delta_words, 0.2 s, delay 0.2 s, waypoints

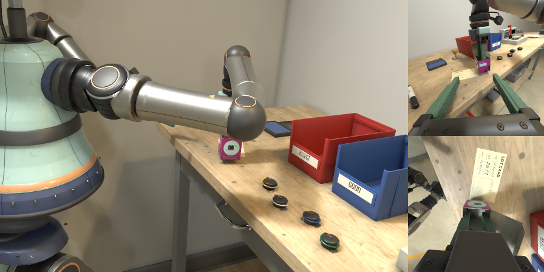R 96 423 1036, 0 100 0, 100 0 8, 28. L -59 384 1098, 94 27 -20, -21 1 -98, 80. Camera 480, 2 37 93, 100 -6 0

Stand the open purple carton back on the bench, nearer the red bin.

R right 56 near 33 ccw 15 tipright 1 open 2 L up 1 ccw 1
